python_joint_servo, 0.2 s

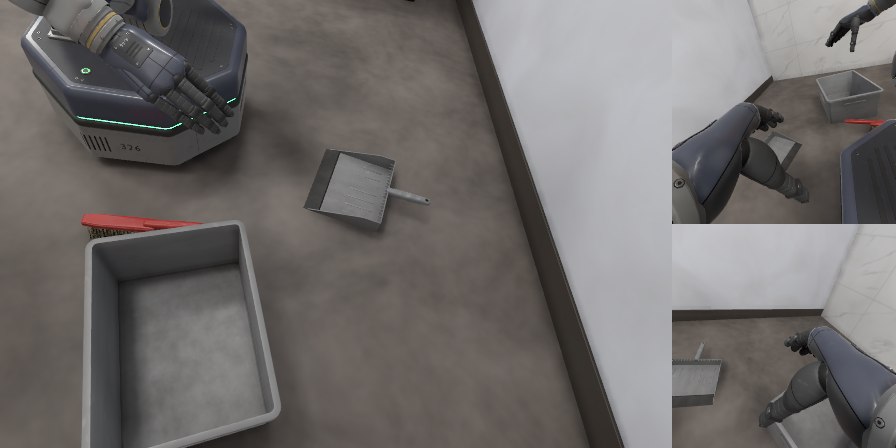R joints 81 0 16 121 58 -101 -29, 237 -453 463, 46 21 -86, 74 -62 24, 96, tips 15 -12 123, 21 106 124, 4 106 125, -13 107 122, -28 104 102. L joints -10 -3 18 113 63 -99 -44, 321 52 427, -21 -47 -86, -50 80 -32, 96, tips 15 12 123, 21 -106 124, 4 -106 125, -13 -107 122, -28 -104 102. Torso joints 117. Camera 363 -951 921, 16 53 -83, 98 0 19
right.servo_j([1.418, 0.006, 0.284, 2.104, 1.013, -1.766, -0.499])
right.gripper.move(0.096)
right.move_thumb(0.015, -0.012, 0.123)
right.move_index(0.021, 0.106, 0.124)
right.move_middle(0.004, 0.106, 0.125)
right.move_ring(-0.013, 0.107, 0.122)
right.move_little(-0.028, 0.104, 0.102)
left.servo_j([-0.167, -0.044, 0.309, 1.970, 1.093, -1.723, -0.766])
left.gripper.move(0.096)
left.move_thumb(0.015, 0.012, 0.123)
left.move_index(0.021, -0.106, 0.124)
left.move_middle(0.004, -0.106, 0.125)
left.move_ring(-0.013, -0.107, 0.122)
left.move_little(-0.028, -0.104, 0.102)
torso.move(0.117)

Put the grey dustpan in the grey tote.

right.servo_j([1.412, 0.009, 0.293, 2.105, 1.014, -1.770, -0.498])
left.servo_j([-0.149, -0.042, 0.291, 1.969, 1.093, -1.723, -0.766])
torso.move(0.092)
